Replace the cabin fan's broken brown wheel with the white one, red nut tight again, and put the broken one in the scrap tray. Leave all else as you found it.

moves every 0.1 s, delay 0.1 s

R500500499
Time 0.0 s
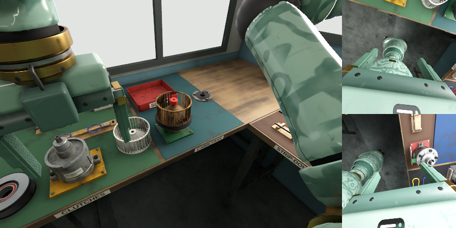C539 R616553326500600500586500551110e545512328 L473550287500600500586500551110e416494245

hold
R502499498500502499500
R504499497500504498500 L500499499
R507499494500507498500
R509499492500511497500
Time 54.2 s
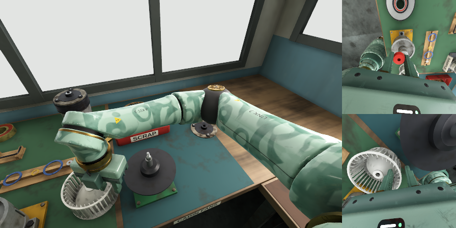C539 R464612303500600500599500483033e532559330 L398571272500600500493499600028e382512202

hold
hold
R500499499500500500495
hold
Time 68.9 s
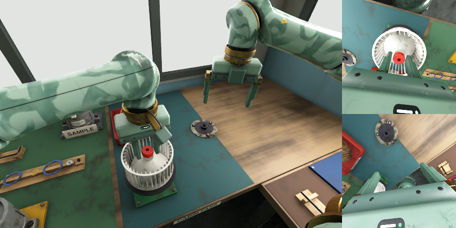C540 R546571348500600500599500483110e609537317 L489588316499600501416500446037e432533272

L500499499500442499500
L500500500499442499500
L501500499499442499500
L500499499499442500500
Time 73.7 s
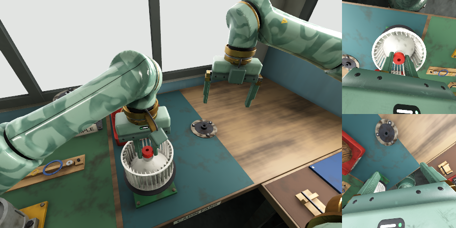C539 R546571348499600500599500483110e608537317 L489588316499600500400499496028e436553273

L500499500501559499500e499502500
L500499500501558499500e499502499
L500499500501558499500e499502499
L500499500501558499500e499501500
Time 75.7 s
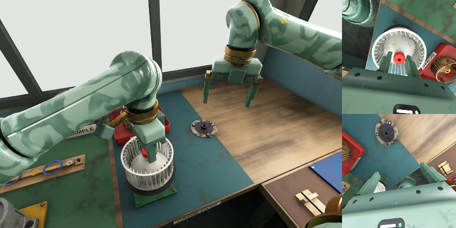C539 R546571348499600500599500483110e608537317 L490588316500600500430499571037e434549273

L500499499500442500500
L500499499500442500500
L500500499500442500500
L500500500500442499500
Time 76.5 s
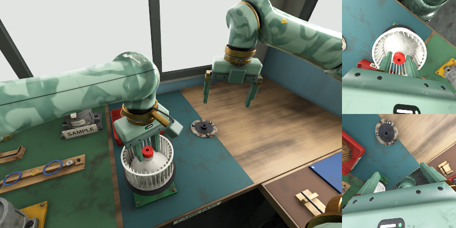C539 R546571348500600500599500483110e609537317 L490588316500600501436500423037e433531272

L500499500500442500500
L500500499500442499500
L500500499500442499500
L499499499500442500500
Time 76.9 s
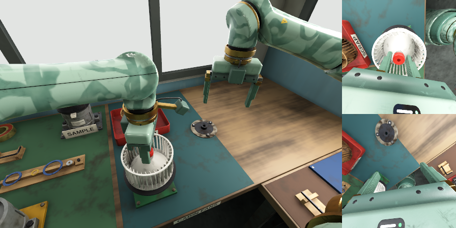C539 R546571348500600500599500483110e609537317 L490588316500600501525501403037e435522270

L500499500500442500500
L500499500500442499500
L500500499500442499500e506488497
L500499499499442499500e501497499
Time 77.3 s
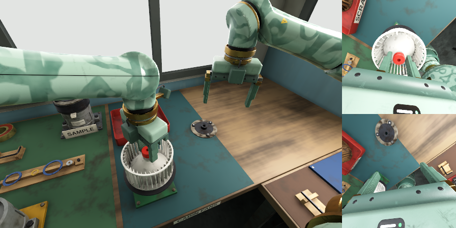C539 R546571348499600500599500483110e608537317 L489588316500600501583501445037e438515268

L500499499499442499500e499503501
L500499500500442500500e500501500
L500500499500442500500e499501500
L500499499500442499500e499501501
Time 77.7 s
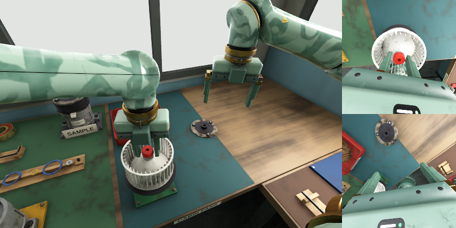C540 R546570348499600500599500483110e609536317 L490588316499600501597500525037e438515268

L500500499500442499500e499500500
L500500499500442500500e503496499
L500500500500442500500
L500499500500446499500
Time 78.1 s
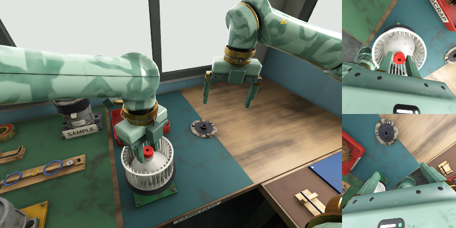C540 R546571348500600500599500483110e608537317 L490588316500600500538500593037e439513268

L500499499500465499500
L500499499500486500500
hold
L500500500500500500463
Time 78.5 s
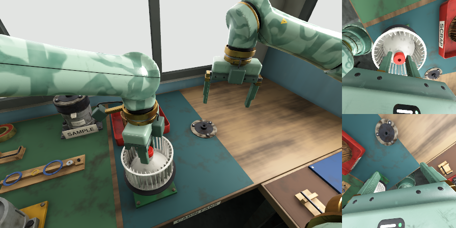C540 R546571348499600500599500483110e608537317 L490588316500600501517500599037e441510267

hold
hold
hold
L500500499500504500500
L500500499500524500500
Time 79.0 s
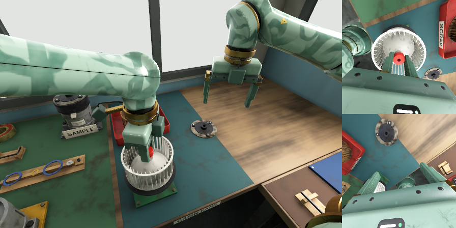C540 R546571348499600500599500483110e608537317 L490588316500600500517500599028e441511267

L500500499500545500500
L500500499500556500500
L500499499500558500500
L500499499500558500500
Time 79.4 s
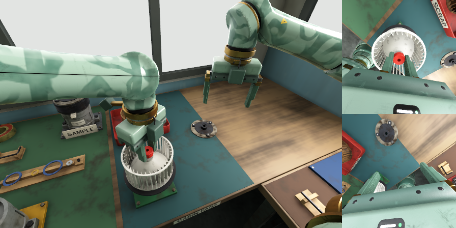C540 R546571348499600500599500483110e609537317 L489588316500600500572500570028e436518269

L500499499501559500500
L501499499501558500500
L501499499501558501500
L500499499501558500500
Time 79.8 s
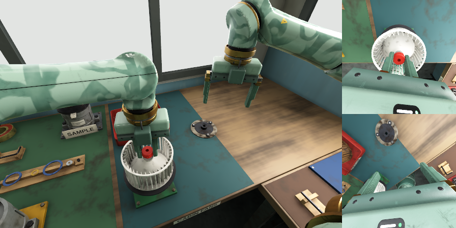C540 R546571348499600500599500483110e609537317 L489588316500600500600500493028e433528271

L500499499501558500500
L500499499501558500500
L500499499501558500500
L500499499501558500500
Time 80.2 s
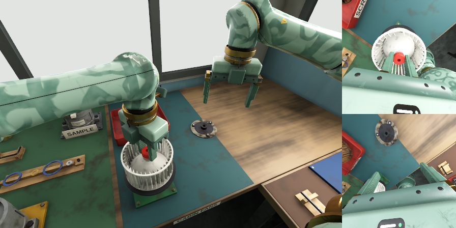C540 R546571348499600500599500483110e608537317 L489588316500600500562500421028e432537272

L500499499501558500500
L500499499501558500500
L500499499501559500500
L500499499501558500500e504522501
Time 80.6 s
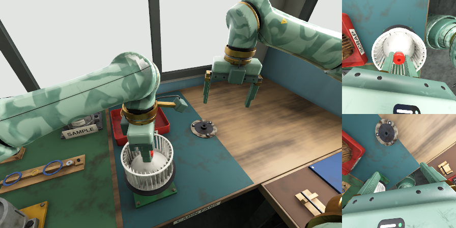C540 R546571348499600500599500483110e608537317 L489588316500600500483500401028e433545273

L500499499501558500500
L500499499501558500500
L500499499501558500500
L500499499501558499500e502509499
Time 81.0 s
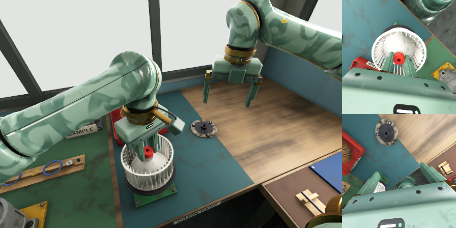C540 R546571348499600500599501483110e608537317 L489588316499600500415499447028e435552273

L500499499501558499500e500504499
L500499499501558499500e499501500
L500499500501558499500e499502500
L500499500501558499500e499501500
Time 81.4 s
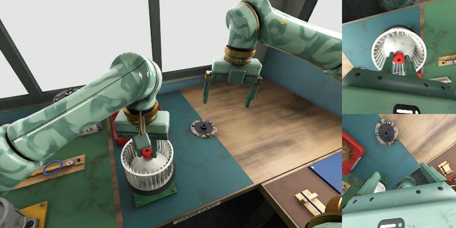C540 R546571348499600500599500483110e608537317 L489589316499600500404499528028e436553273

L500499500501558499500e499500500
L500499500501558499500e499501500
L500499499501559500500
L500499499501559500500
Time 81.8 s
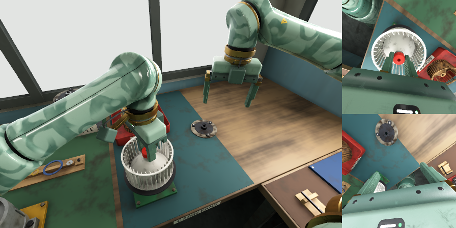C540 R546571348499600500599500483110e608537317 L489589316499600500466499594028e436554272

L500499499500554500500
L501499499500535500500
hold
hold
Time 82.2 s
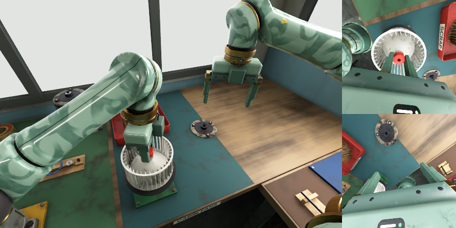C540 R546571348499600500599500483110e609537317 L489589316499600500517500598028e438559272

hold
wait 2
L500498499500500499510
L500498499500500499509
hold
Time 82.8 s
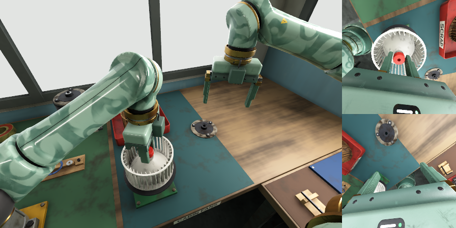C539 R546571348499600500599500483110e608537317 L489588316500600500517500598037e438559272

L500500500
L500500500500488500500
L500500500500466500500
L500500499500450500500
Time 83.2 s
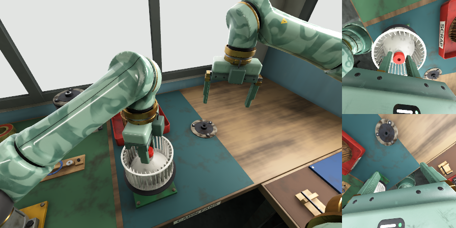C540 R546571348499600500599500483110e608537317 L489588316500600500496500600037e437557272

L500499499500444500500
L500499500500444500500
L500499500500444500500
L500499499500443499500
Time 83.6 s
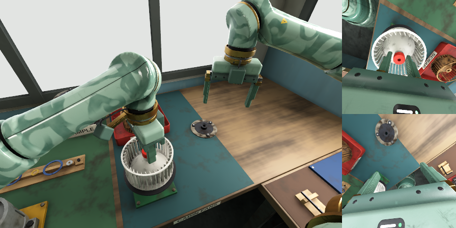C540 R546571348499600500599500483110e608537317 L489588316499600501425499566037e434548273

L500499499500443499500
L500500500500444500500
L500500500499444500500
L500499499500444499500
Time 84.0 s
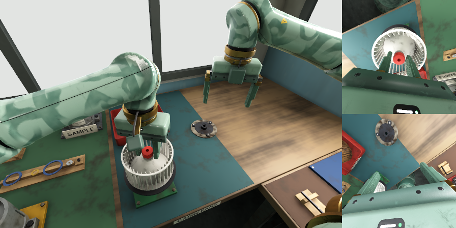C539 R546571348500600500599500483110e609537317 L489589316499600501400499501037e433539272

L500499499500443499500
L500499499500443500500
L500499500499444500500
L500500500500444499500
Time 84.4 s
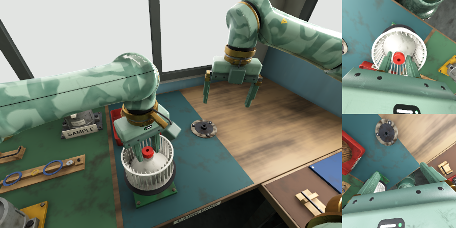C539 R546571348500600500599500483110e609537317 L490588316499600501431500427037e433530272

L500500499500443499500
L500499499500443500500
L500499499499444500500
L500500499500444499500
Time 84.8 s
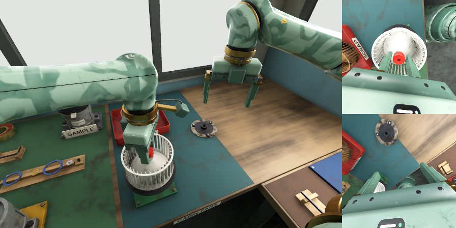C539 R546571348499600500599500483110e608537317 L490588316499600501516501401037e435522270

L500500499500444499500
L500499499500444499500
L500499500500444500500e507490498
L500499500499443500500e503498500
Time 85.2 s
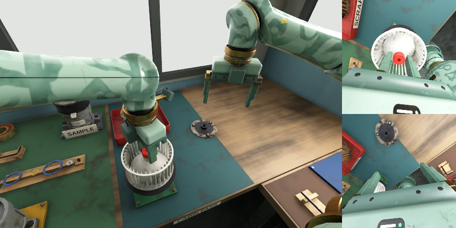C539 R546571348500600500599500483110e608537317 L490588316500600501576501435037e438515268

L500500499499443499500e499501500
L500499499500444499500e499500500
L500500499500444500500e499501500
L500499500500443500500e499503501
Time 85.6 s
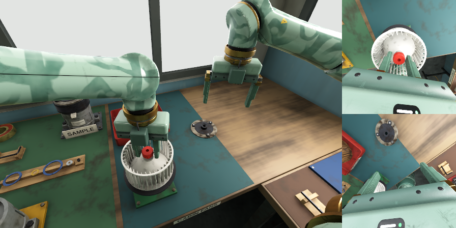C539 R546571348500600500599500483110e609537317 L490588316500600501599500511037e438515269

L500500500500443499500e501499500
L500500499500443499500e502496499
L500499499500443500500
L500499499500444500500
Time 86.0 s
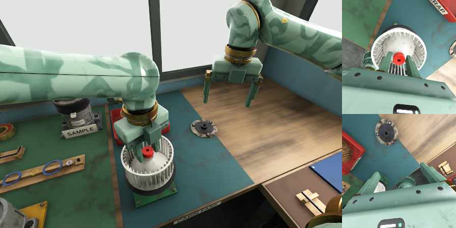C540 R546570348499600500599500483110e609536317 L490588316500600500560500580037e439513268

L500499499500444500500
L500499500500456499500
L500499500500477499500
hold
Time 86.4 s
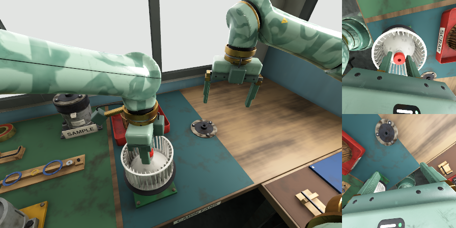C540 R546571348499600500599500483110e608537317 L490588316500600500494500600037e443508266

hold
L500500499500500501463
hold
hold
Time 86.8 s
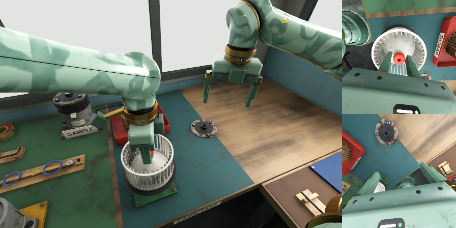C540 R546571348499600500599500483110e609537317 L490588316500600500492500600029e444507266

L500499499
L500499499500513500500
L500499499500535500500
L500499499500550500500
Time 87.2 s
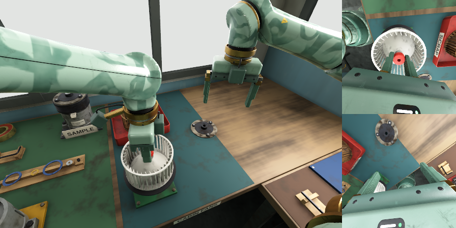C540 R546571348499600500599500483110e608537317 L490588316500600500505500600028e442510267

L500499499500556500500
L500499499500557500500
L500499499500556500500
L500499499500556500500
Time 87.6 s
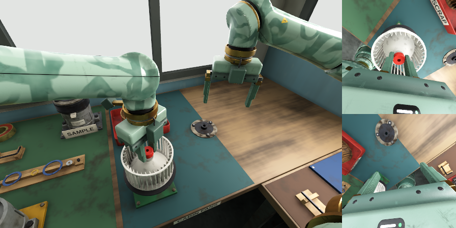C540 R546571348499600500599500483110e609537317 L490588316500600500575500566028e436519269

L501499499500557500500
L501499499501557500500
L500499499501556500500
L500499499501556500500
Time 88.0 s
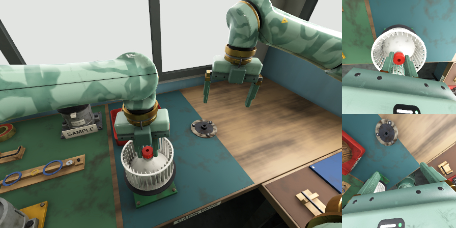C540 R546571348499600500599500483110e609537317 L490588316500600500598500480028e433528271

L500499499501557501500
L500499499501557501500
L500499499501557500500
L500499499501556500500
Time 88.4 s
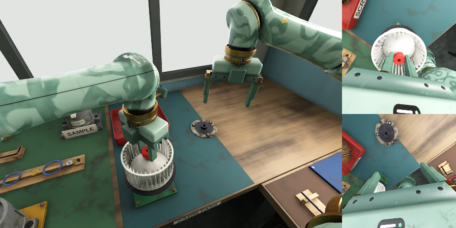C540 R546571348499600500599500483110e608537317 L489588316500600500561500421028e432536272

L500499499501556501500
L500499499501556500500
L500499499501557500500
L500498499501557500500
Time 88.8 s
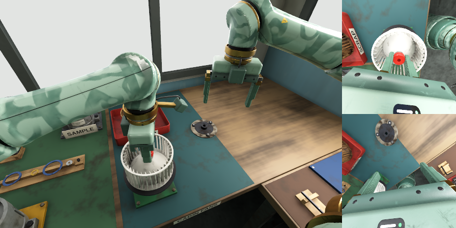C540 R546571348499600500599500483110e608537317 L489589316500600500475500403028e433544272

L500498499501557500500e505522500
L500498499501556500500
L500498499501556500500
L500498499501556500500e504511500
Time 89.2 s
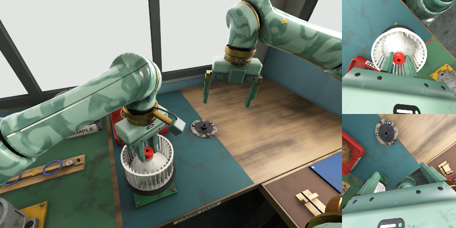C540 R546571348499600500599500483110e608537317 L489589316499600500418499443028e435553272

L500498499501557500500e501505500
L500498499501557499500e499500500
L500498499501557499500e498498500
L500498500501557499500e499500500
